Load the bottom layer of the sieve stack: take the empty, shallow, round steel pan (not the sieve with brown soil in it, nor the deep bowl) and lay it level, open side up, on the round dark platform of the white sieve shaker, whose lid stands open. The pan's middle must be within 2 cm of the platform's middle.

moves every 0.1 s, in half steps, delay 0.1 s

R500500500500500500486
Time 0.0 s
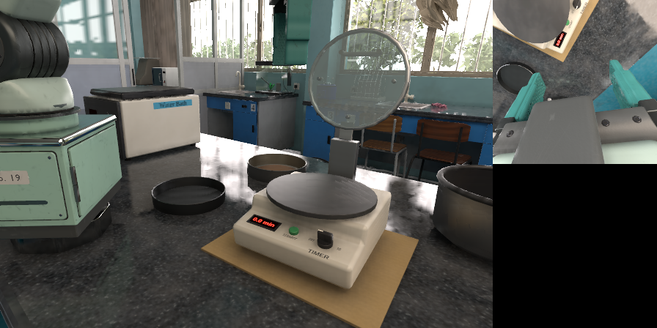C518 R512498364500600500506500400094e438411383

R492508510500498500500
R481522525500496500473
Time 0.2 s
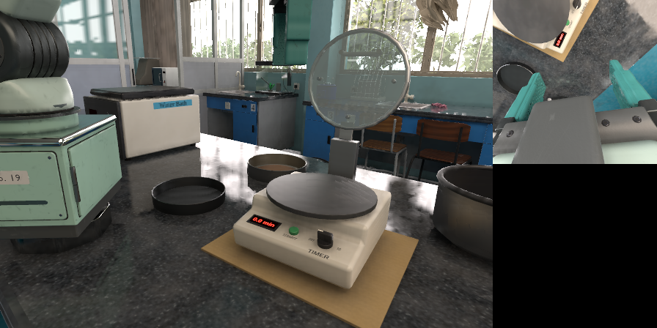C518 R512498364500600500506500400087e438411383

R466540543500494500500
R454554560500492500487
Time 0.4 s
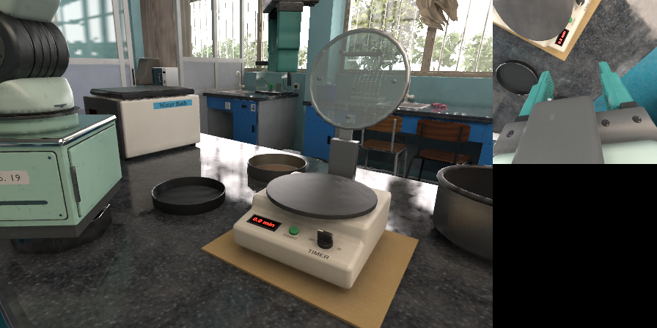C518 R508503369500600500509500400067e436410385

R446562570500490500500
R445562568500490500486
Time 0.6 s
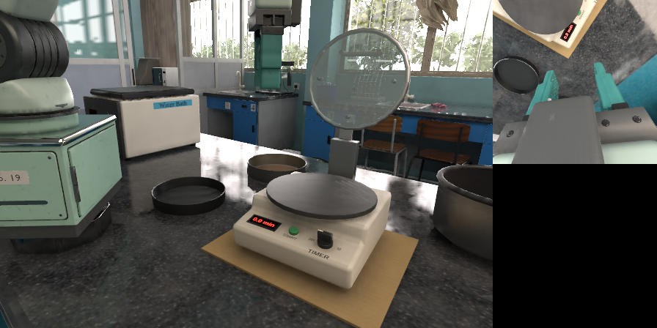C518 R504508375500600500511500401054e435409386

R446564566500492500500
R447568568500490500500
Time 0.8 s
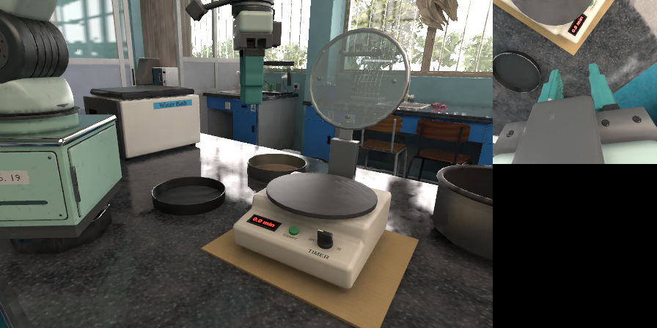C518 R498515383500600500515500401039e433408388

R449568567500490500500
R447572568500490500500
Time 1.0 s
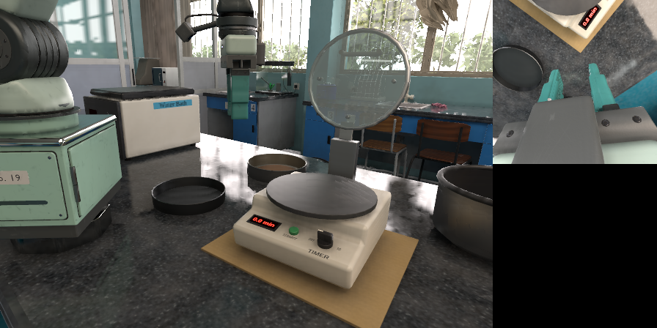C518 R492523390500600500519500402039e433408390

R451570563500488500500
R451574563502488501500
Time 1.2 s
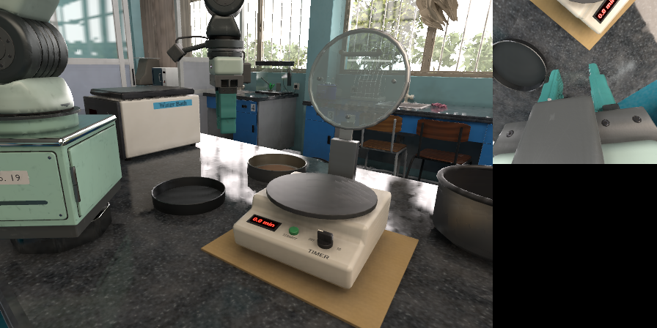C518 R485533399500600499524499403039e436409394

R451578561502490501500
R452580560500490500500
